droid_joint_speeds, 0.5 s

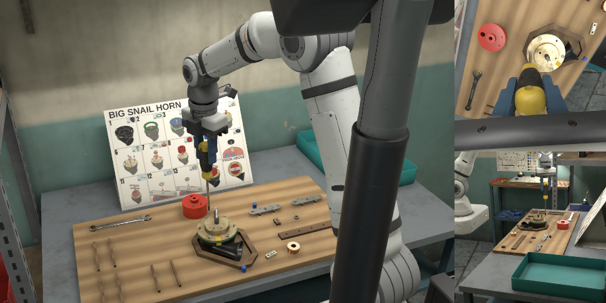R joints -15 21 99 -1 60 -102, 561 131 1120, 0 -1 -100, -89 -46 1, 31. Torso joints 565. Base. Camera -400 420 1704, 82 -29 -50, -34 -94 -1

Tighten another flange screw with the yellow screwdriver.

[0.00, 0.00, 0.00, 0.01, 0.00, -0.44, 0.80, 0.000, 0.000, 0.000, 0.000]
